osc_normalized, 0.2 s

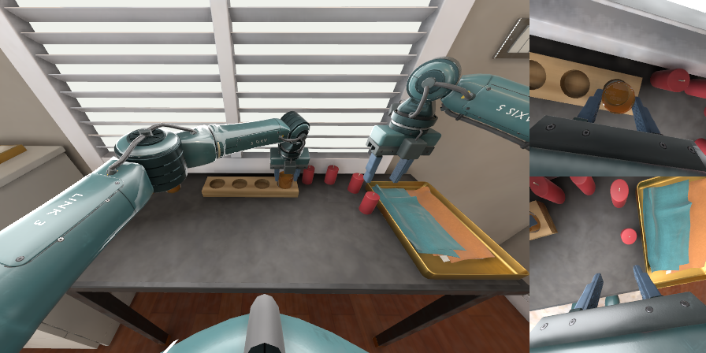R 450 -283 173, 1 0 -100, -1 -100 0, 55. L 586 -73 64, 28 -1 -96, -1 -100 1, 51. Base. Head 0 38. Camera 116 0 435, 79 0 -62, 0 -100 0

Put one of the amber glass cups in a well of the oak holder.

[0.000, 0.000, 0.000, 0.000, 0.000, 0.000, 0.01, 0.000, 0.000, -0.023, 0.000, 0.000, 0.000, 0.15, 0.000, 0.000, 0.000, 0.000, 0.000]
